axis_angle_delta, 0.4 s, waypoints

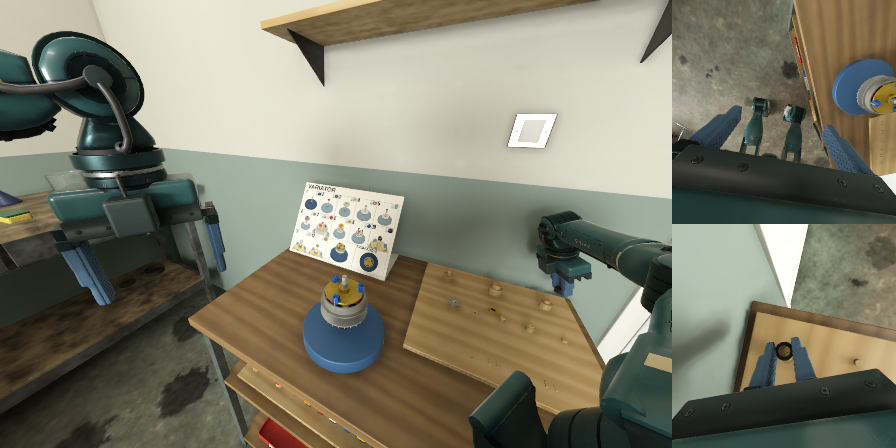R 219 -836 87, -21 -34 -92, -83 55 -2, 21. L 416 24 332, 0 0 -100, 0 -100 0, 110. Base. Head -30 25. Camera 109 -46 511, 79 -45 -42, -50 -87 0

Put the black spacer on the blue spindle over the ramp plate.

right position: 5.7 14.9 4.8; rotation: 0.00 0.02 1.00 22.2; gripper: 1.2
left position: 0.0 0.0 0.0
base: 0.0 0.0 0.0
head: 0.1 0.0
